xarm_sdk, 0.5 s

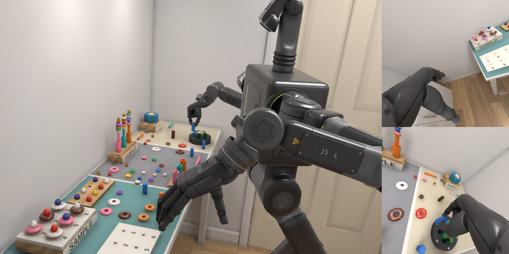R 165 -675 922, 0 1 -100, 71 -70 0, 5, tips 15 33 124, 16 59 126, 7 45 63, -10 43 56, -22 42 51. L 275 439 1113, 0 0 -100, -100 0 0, 96, tips 15 12 123, 21 -106 124, 4 -106 125, -13 -107 122, -28 -104 102. Base. Camera 354 1010 1503, -10 -94 -33, -99 8 7
right.set_servo_cartesian([165.2, -674.8, 921.9, -179.8, -0.3, 45.6])
right.set_gripper_position(40)
right.move_thumb(15.0, 32.6, 124.2)
right.move_index(15.6, 59.1, 125.5)
right.move_middle(6.9, 45.1, 63.0)
right.move_ring(-10.2, 43.3, 55.7)
right.move_little(-21.8, 41.6, 50.6)
left.set_servo_cartesian([275.5, 438.7, 1113.0, -180.0, 0.1, -90.0])
left.set_gripper_position(850)
left.move_thumb(15.0, 12.0, 123.1)
left.move_index(21.1, -105.7, 124.2)
left.move_middle(4.0, -106.2, 125.3)
left.move_ring(-12.6, -106.9, 121.5)
left.move_little(-28.1, -104.4, 102.2)
base.move(0.0, 0.0, 0.0)

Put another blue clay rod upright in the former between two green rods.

right.set_servo_cartesian([128.7, -704.2, 902.6, -180.1, -0.1, 42.6])
right.set_gripper_position(0)
right.move_thumb(15.9, 41.0, 122.0)
right.move_index(17.5, 50.8, 122.2)
right.move_ring(-10.4, 43.7, 55.5)
right.move_little(-21.4, 41.5, 50.6)
left.set_servo_cartesian([275.8, 438.6, 1112.9, -180.0, 0.0, -90.0])
